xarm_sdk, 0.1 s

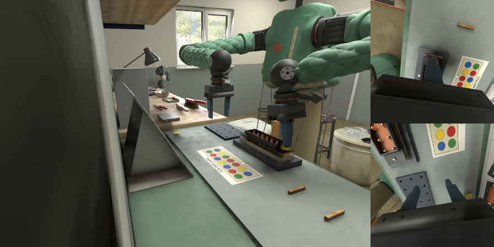R 775 128 990, 0 -1 -100, 98 -20 0, 64. L 734 405 949, 5 19 -98, 98 -20 1, 0. Base. Camera 1299 707 1193, -50 -81 -30, -84 54 -3
right.set_servo_cartesian([774.8, 128.4, 990.1, -179.8, 0.4, 78.6])
right.set_gripper_position(496)
left.set_servo_cartesian([733.8, 404.6, 949.3, 179.7, -11.4, 78.5])
left.set_gripper_position(0)
base.move(0.0, 0.0, 0.0)

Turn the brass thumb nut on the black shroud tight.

right.set_servo_cartesian([774.1, 128.8, 990.7, -179.9, 0.4, 78.6])
left.set_servo_cartesian([733.1, 419.0, 945.8, 180.0, -11.4, 78.5])
base.move(0.0, -0.1, 0.0)
